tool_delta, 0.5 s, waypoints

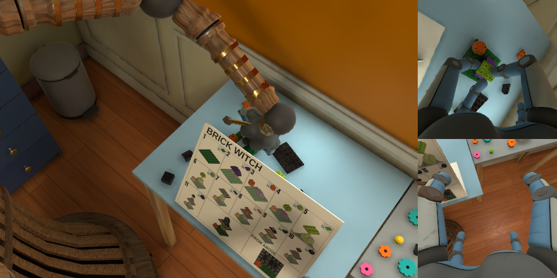R 169 962 92, 45 87 20, -15 29 -94, 195, tips 0 -110 179, 109 0 179, 0 109 179, -109 0 179. L 117 1147 690, -15 91 38, -56 -40 72, 17, tips 0 24 164, 35 1 180, 1 -13 157, -140 0 161. Base. Camera 1198, -2 86 51, 100 2 0

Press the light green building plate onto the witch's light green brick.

R500500500 L500502498500501498485t500494497i499500499m500505497r500500500 B500500500
